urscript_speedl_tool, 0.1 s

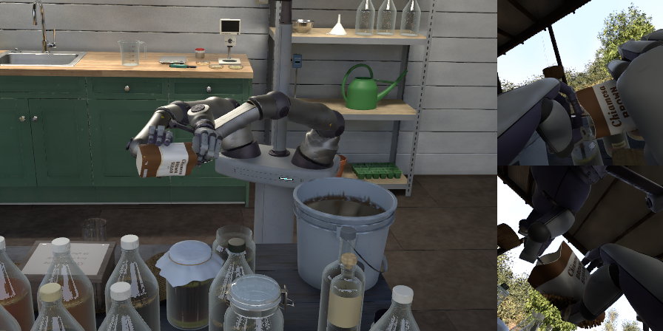R -220 538 1488, 6 11 -99, 15 -98 -10, 78, tips 18 1 137, 27 97 139, 5 93 138, -16 96 134. L -116 566 1494, -9 68 -73, -41 64 65, 0, tips 18 -42 112, 24 -58 113, 6 -37 99, -11 -28 77. Camera 856, 1 35 94, 100 -3 0

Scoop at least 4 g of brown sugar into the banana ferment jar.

speedl(in_tool([0.000, 0.000, 0.000, 0.00, 0.00, 0.00]), a=5) # right
rq_move(105) # right
set_thumb([0.000, 0.000, 0.000]) # right
set_index([0.000, 0.000, 0.000]) # right
set_middle([0.000, 0.000, 0.000]) # right
set_ring([0.000, 0.000, 0.000]) # right
speedl(in_tool([0.035, 0.016, 0.016, 0.00, 0.22, -0.22]), a=5) # left
rq_move(255) # left
set_thumb([0.000, 0.000, 0.000]) # left
set_index([0.000, 0.000, 0.000]) # left
set_middle([0.000, 0.000, 0.000]) # left
set_ring([0.000, 0.000, 0.000]) # left
